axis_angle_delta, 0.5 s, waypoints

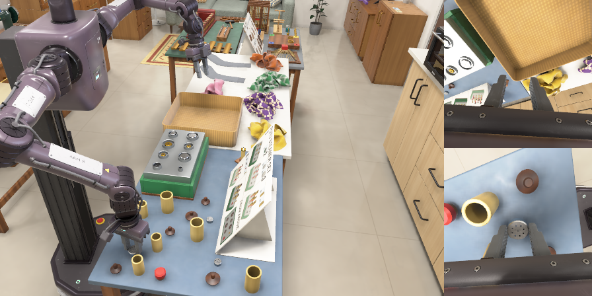R 291 -433 41, 0 0 -100, -92 39 0, 33. L 483 306 306, 20 -17 -97, 66 76 0, 36. Base. Camera 537 -1143 937, 2 81 -58, 100 -1 3

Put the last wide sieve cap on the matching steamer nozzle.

right position: 0.8 6.6 9.0; rotation: 0.00 -0.08 1.00 6.4; gripper: 3.1
left position: -0.1 0.0 0.0; rotation: -0.91 -0.41 0.07 0.1
